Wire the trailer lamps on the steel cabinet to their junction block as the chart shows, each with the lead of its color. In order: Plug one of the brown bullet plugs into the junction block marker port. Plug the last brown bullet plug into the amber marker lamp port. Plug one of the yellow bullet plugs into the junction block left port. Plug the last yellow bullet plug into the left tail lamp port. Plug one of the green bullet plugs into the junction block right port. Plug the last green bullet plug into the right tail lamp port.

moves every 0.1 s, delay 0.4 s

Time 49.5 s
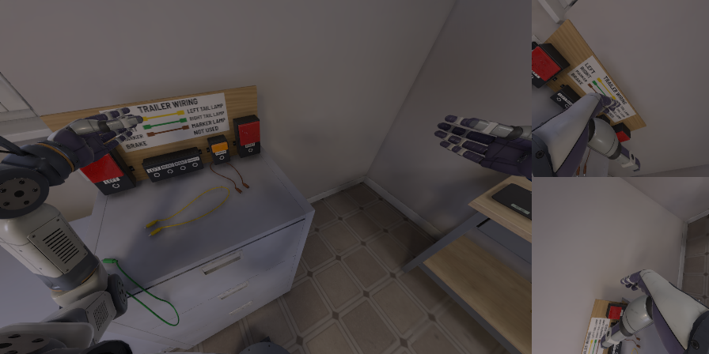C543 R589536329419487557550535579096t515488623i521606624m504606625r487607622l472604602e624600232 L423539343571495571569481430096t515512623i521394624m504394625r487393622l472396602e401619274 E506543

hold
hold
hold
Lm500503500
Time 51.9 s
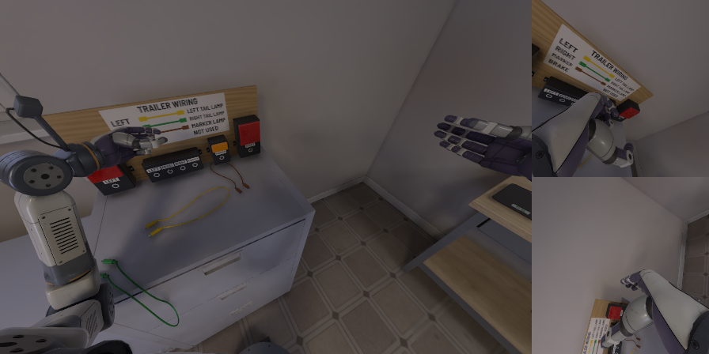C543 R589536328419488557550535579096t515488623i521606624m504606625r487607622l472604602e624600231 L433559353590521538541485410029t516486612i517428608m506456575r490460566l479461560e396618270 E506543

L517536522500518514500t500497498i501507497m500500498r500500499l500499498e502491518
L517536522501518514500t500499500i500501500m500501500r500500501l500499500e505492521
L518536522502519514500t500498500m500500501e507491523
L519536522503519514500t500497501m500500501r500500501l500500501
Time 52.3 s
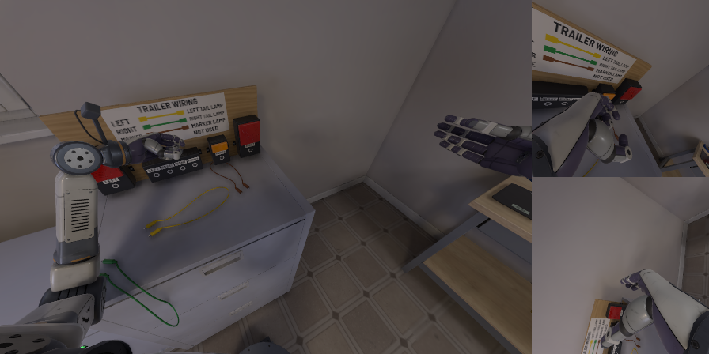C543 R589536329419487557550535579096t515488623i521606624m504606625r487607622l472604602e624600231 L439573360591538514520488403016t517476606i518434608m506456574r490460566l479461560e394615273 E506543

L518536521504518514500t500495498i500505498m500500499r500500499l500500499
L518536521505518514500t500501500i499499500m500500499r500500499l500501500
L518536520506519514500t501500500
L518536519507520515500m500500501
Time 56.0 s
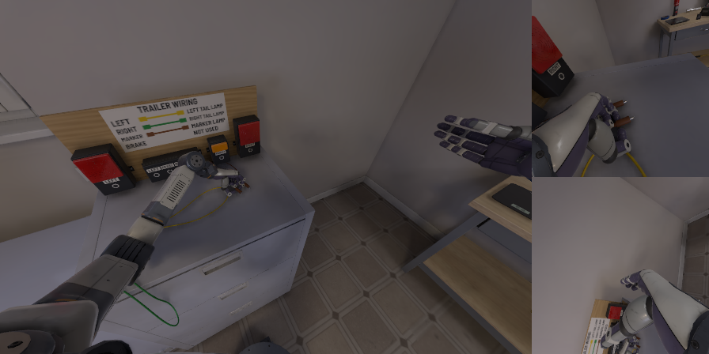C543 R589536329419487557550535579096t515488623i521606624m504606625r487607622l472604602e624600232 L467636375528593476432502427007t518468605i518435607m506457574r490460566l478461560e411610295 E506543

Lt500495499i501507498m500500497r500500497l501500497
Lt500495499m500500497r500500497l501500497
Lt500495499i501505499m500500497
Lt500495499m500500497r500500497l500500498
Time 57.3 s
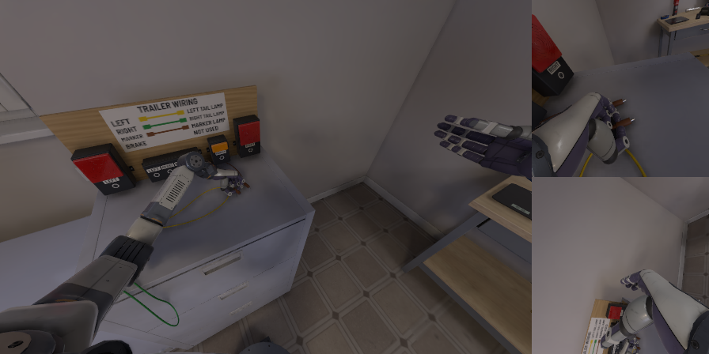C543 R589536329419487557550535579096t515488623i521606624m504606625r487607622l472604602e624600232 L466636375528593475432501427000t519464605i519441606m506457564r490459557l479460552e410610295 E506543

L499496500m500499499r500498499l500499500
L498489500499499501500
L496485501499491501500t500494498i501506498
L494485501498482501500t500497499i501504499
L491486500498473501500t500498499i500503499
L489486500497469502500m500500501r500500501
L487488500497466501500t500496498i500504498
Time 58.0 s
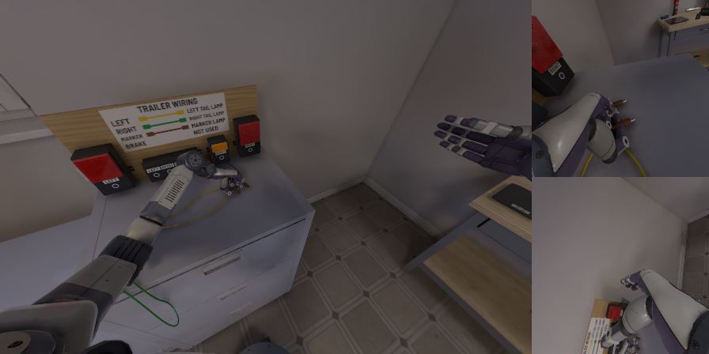C543 R589536328419488557550535579096t515488623i521606624m504606625r487607622l472604602e624600231 L466635374528593475432500426000t518463605i519441607m506455563r490457556l478458551e410609295 E506543

L486489501497466501500t500495498i501505498
L485491502496466501500t500494497i501506497r500500499
L484491502496466500500t500493497m500500499
L483493502496466499500t501492496i501507496
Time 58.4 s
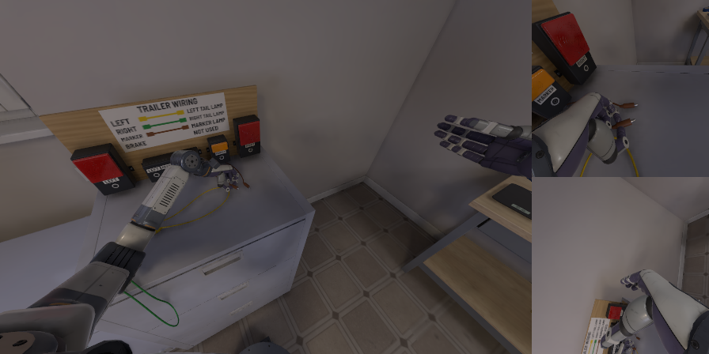C543 R589536329419487557550535579096t515488623i521606624m504606625r487607622l472604602e624600231 L463629375533593482460497408001t518464606i518441607m506455563r490457556l478458551e406611291 E506543

L481494502496466499500
L480495503496466499500
L481496503496466499500
L481497503497466499500
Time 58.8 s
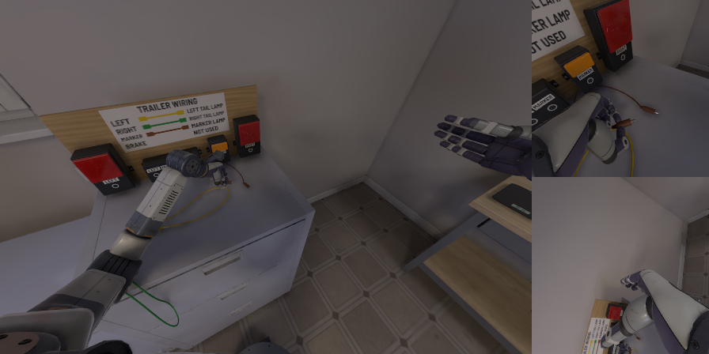C543 R589536328419488557550535579096t515488623i521606624m504606625r487607622l472604602e624600231 L456624376539592497513491401001t517464606i518441607m506455563r490457556l478458551e406614286 E506543

L481498504497466499500
L480499504497466498500
L481500505497466497500
L482502505497466497500
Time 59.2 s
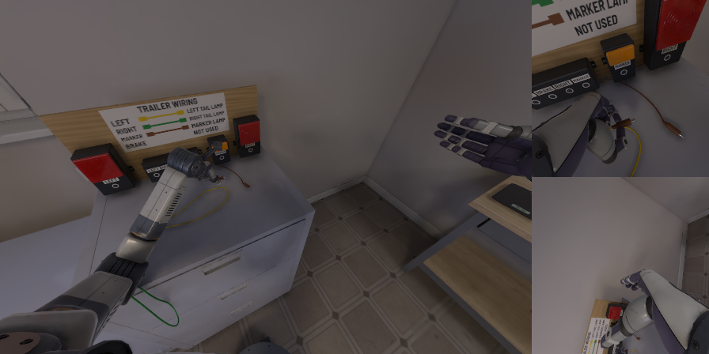C543 R589536329419488557550535579096t515488623i521606624m504606625r487607622l472604602e624600231 L449622377539592509552486416000t518463606i518441607m506455563r490457556l478458551e409616287 E506543

L482502506498466498500
L483503506498466498500
L485503506499466497500
L487504506499466497500
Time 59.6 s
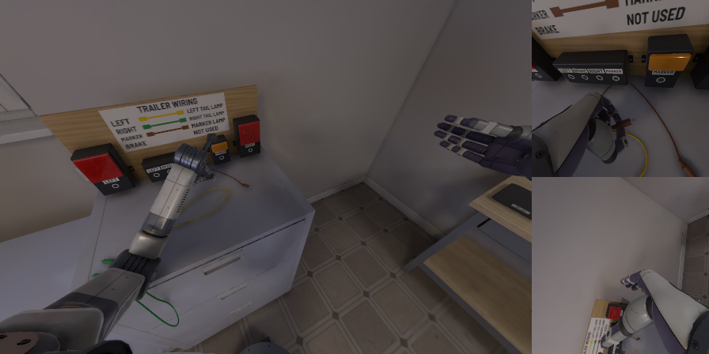C543 R589536329419488557550535579096t515488623i521606624m504606625r487607622l472604602e624600231 L441622379534591524585481450000t518463606i518441607m506455563r490457556l478458551e416617290 E506543

L488503507500466497500t501494497i501506497
L490503506500471498500t501493497i501507497
L493504505501478498500t501495498i501504498e524494510
L495504505500485499500t500497499i500503499e520495507
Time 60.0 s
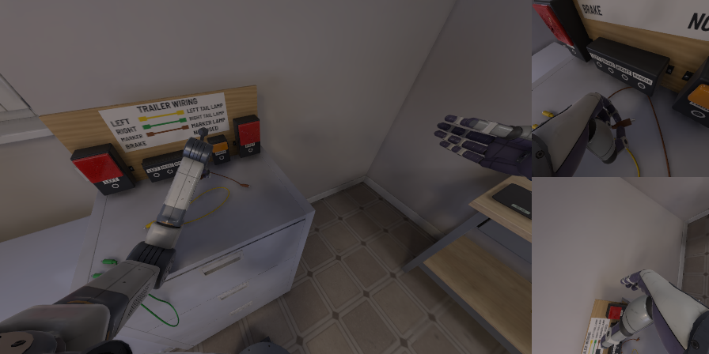C543 R589536329419488557550535579096t515488623i521606624m504606625r487607622l472604602e624600231 L432623383522590538597476502000t518463605i518441607m506455563r490457556l478458551e427615297 E506543

L496503505500491499500m500500501
L496502504
L496503503r500500501
hold
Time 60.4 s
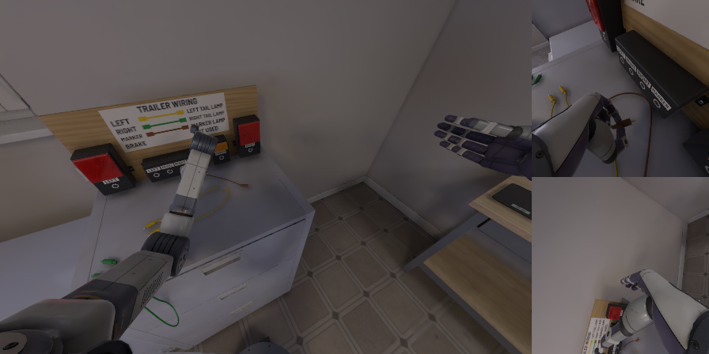C543 R589536328419488557550535579096t515488623i521606624m504606625r487607622l472604602e624600231 L428624385510589544589472537001t518463606i518441607m506455563r490457556l478458551e436612301 E506543

L499501502l501501501
L500500501
hold
hold
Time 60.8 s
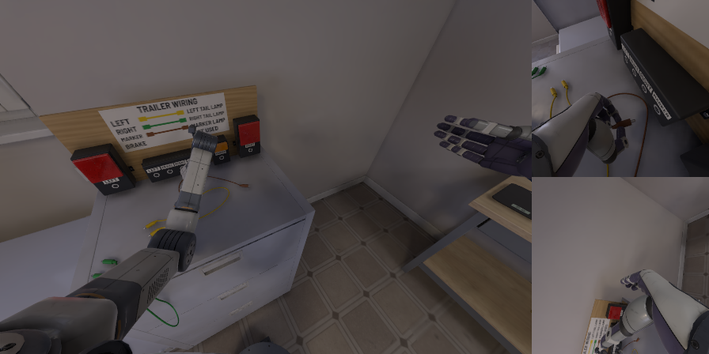C543 R589536328419488557550535579096t515488623i521606624m504606625r487607622l472604602e624600231 L427625387508589544587472542001t518464606i518441608m506455563r490457556l478458551e436611302 E506543

hold
L498500505500498500500
L496500510500496500500
L494499515499496500500
L493499516499497500500
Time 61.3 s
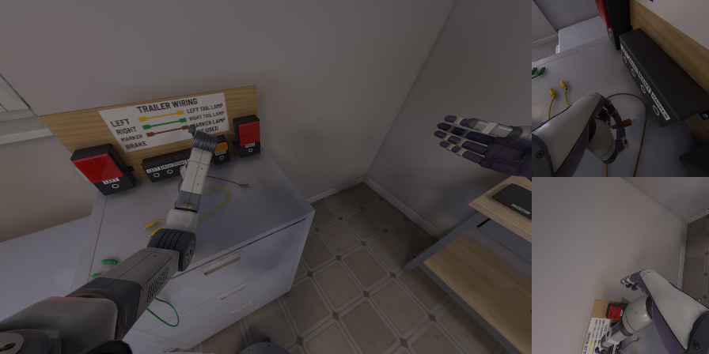C543 R589536328419487557550535579096t515488623i521606624m504606625r487607622l472604602e624600231 L426625387508589544587472541001t517464606i518441608m506455563r490457557l479459552e436611302 E506543

L494499514499497500500
L495499511500497500500
L497499509
L497500507
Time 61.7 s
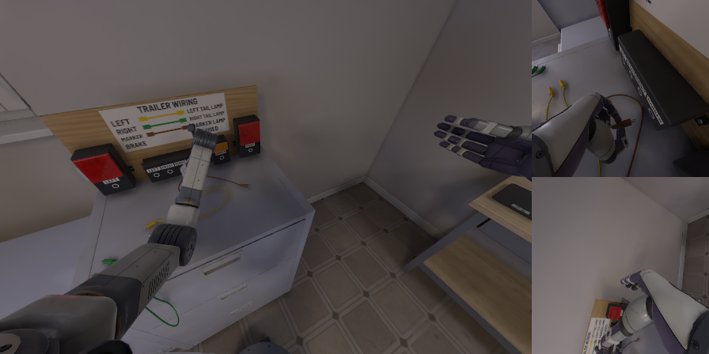C543 R589536329419487557550535579096t515488623i521606624m504606625r487607622l472604602e624600231 L425625391506590544585472545001t517464606i518441608m506455563r490457557l479459552e437607305 E506543

L497500506
L497500505
L498500505
L498500504i501504498m500501501
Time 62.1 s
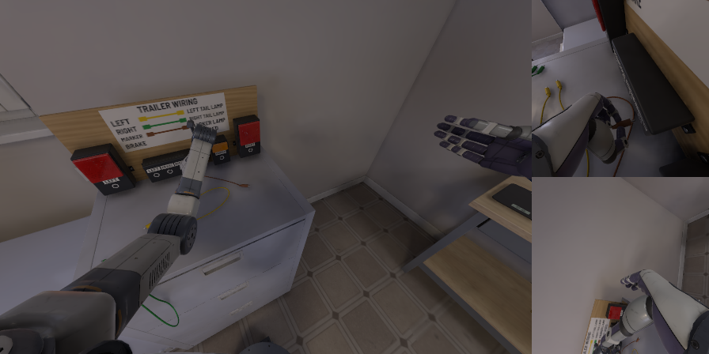C543 R589536328419488557550535579096t515488623i521606624m504606625r487607622l472604602e624600231 L423625396504590543583473548001t517464606i518441608m506455563r490457557l479459552e438602309 E506543

hold
Lt501496498i501505498
Lt502495497m500499499r500500499l500499499
Lt502494497i501506497
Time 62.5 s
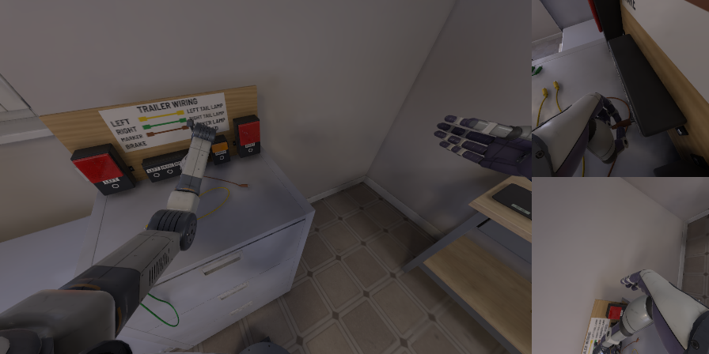C543 R589536329419487557550535579096t515488623i521606624m504606625r487607622l472604602e624600231 L422625398504590543583473548001t517464606i518441608m506455563r490457557l479459552e438601310 E506543

Lt502493497i501507497
L499500502500499500500t502487493i502512493
L499500504500497500500t503481488i504518488m500501501l500500501
L498500505500496500500t504480487i504519488m500501500
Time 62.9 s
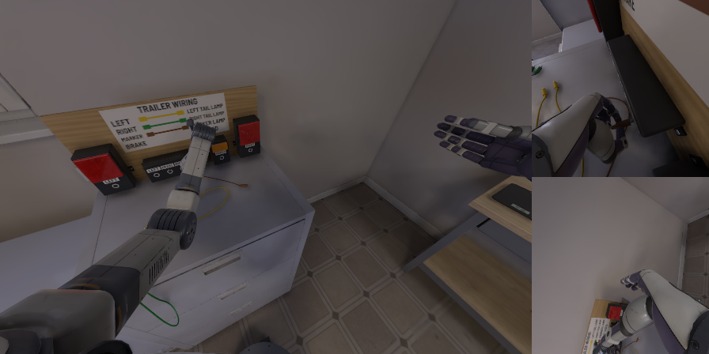C543 R589536329419487557550535579096t515488623i521606624m504606625r487607622l472604602e624600231 L421625398504590544583473548000t517463606i518441608m506456564r490457557l478459552e437600311 E506543

L498501506500496500500t504480487l501500500
L497501507500496500500m500500499
L496501508500496500500m500499499l500500499
L495501509500497500500i504519487
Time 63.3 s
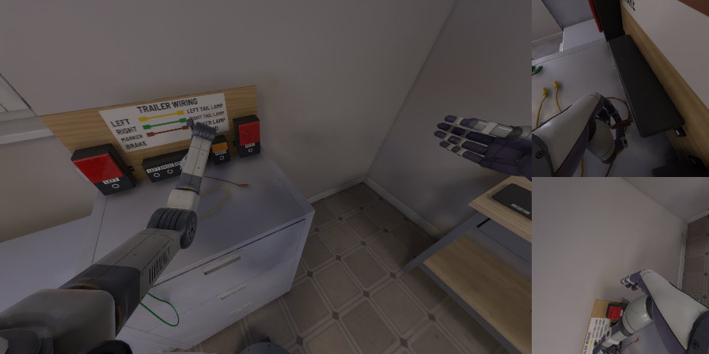C543 R589536329419487557550535579096t515488623i521606624m504606625r487607622l472604602e624600232 L422625399503590544582473550000t516463605i518441607m506455564r490457556l478458551e438599312 E506543

L494501511500498500500
L493501512
L493501511500502500500
L492501510501505500500
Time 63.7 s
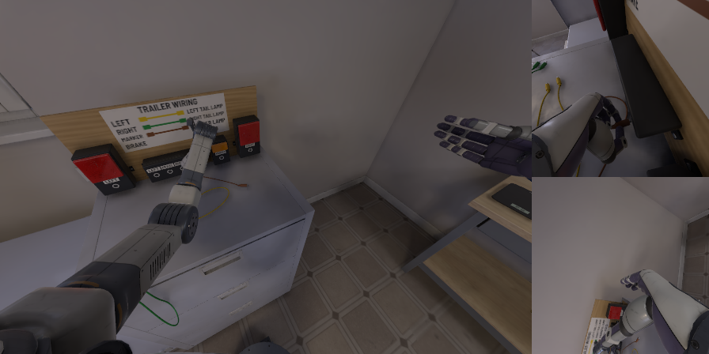C543 R589536329419487557550535579096t515488623i521606624m504606625r487607622l472604602e623600232 L421625400501590544579473555000t516462605i518441607m506455563r490457556l478458551e439596314 E506543

L492500509501507500500
L494500506500506500500
L497500502500502500500
L499500499500499500500
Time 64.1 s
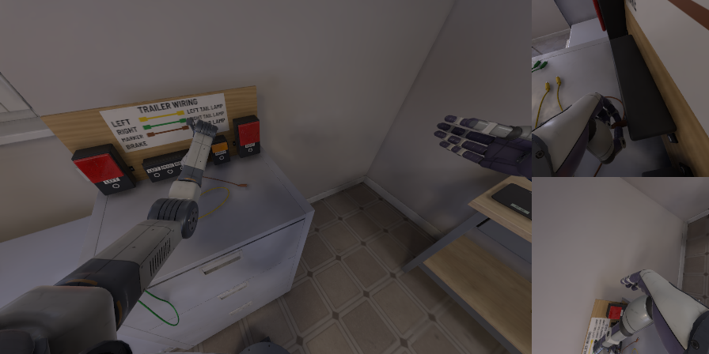C542 R589536329419487557550535579096t515488623i521606624m504606625r487607622l472604602e623600232 L420625402501590543579473555000t513462604i518441607m506455563r490457556l478458551e438594316 E506543

L500500498
L500500498500499500500
L500500498
Lt506481489i504518489
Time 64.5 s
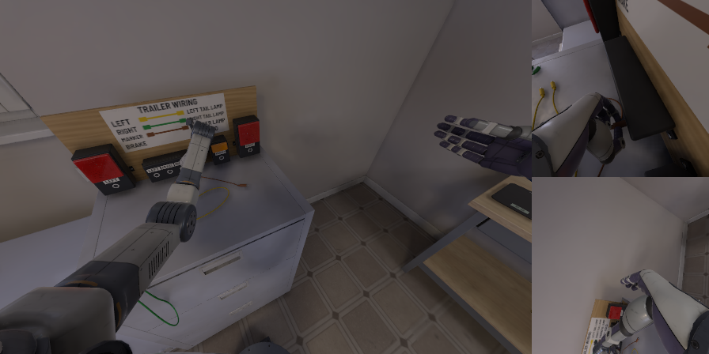C543 R589536329419487557550535579096t515488623i521606624m504606625r487607622l472604602e623600232 L420625402504590543582473550000t513462605i518441607m506455563r490457556l478458551e437596314 E506543

L500500499t506481488i504519488
Lt505480487i504520487
Li504519487
Lt505486491i503514491m500501503r500501502l501500501
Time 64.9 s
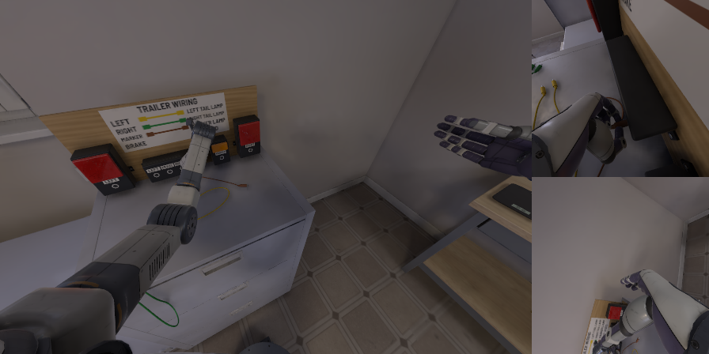C543 R589536328419488557550535579096t515488623i521606624m504606625r487607622l472604602e624600231 L421625400503590544581472551000t515462605i519442607m506455563r490457556l478458551e438597312 E506543

Lt503498498i500503497m500502507r500502506l501501503
Lt503507502i499495500m500501507l501503506
Lt503509503i499493501m500501508r500501507l501502507
Lt502509503i499493501m500501504
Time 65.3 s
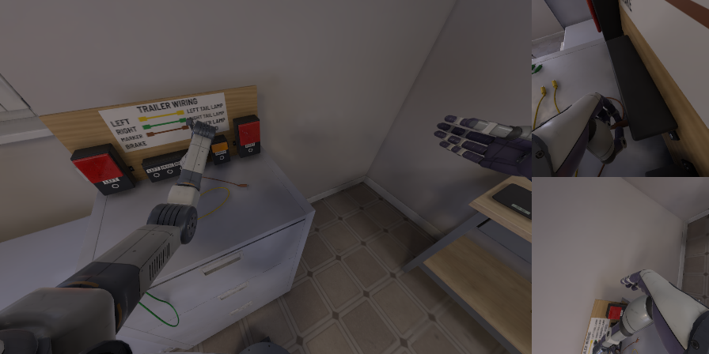C543 R589536328419488557550535579096t515488623i521606624m504606625r487607622l472604602e624600231 L421625400503590544581473551000t515462605i519442608m506455563r490457556l478458551e438597313 E506543

Lt500504500i499497501m500501503r500501503
Lt500500499m500499502r500500502l500500501
L501499500i500501500r500500501
L503492497
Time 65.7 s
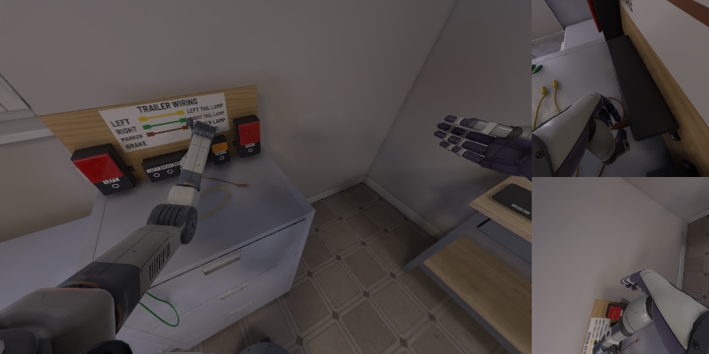C543 R589536329419487557550535579096t515488623i521606624m504606625r487607622l472604602e624600231 L421625400503590544581473551010t518471608i518436608m506457572r490460565l479461558e438597313 E506543

L506485494500501500500
L509484492499509501500
L512486492499518502500
L514488492499526503500
L516490492499529504500
